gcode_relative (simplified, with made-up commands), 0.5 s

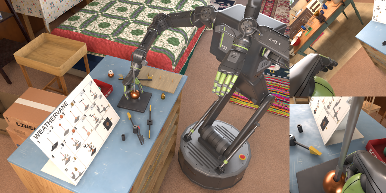R 511 -275 51, 0 47 -88, 99 -14 -8, 49, tips 14 2 124, 15 88 125, 6 44 66, -10 41 59, -22 40 53. L 383 179 390, 0 0 -100, -95 -31 0, 96, tips 15 12 123, 21 -106 124, 4 -106 125, -13 -107 122, -28 -104 102. Base. Camera 1077 639 1059, -42 -59 -69, -81 58 -1

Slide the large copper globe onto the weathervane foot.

T1 G91 G1 X-0.9 Y-10.0 Z22.2 A0.0 B0.0 C0.5 S47.3
T1 M100 (thumb) 0.0 1.9 0.0
T1 M100 (index) 0.0 -1.1 0.1
T1 M100 (middle) 0.0 -0.3 4.0
T1 M100 (ring) 0.2 -1.1 5.6
T1 M100 (little) 0.0 -0.6 3.1
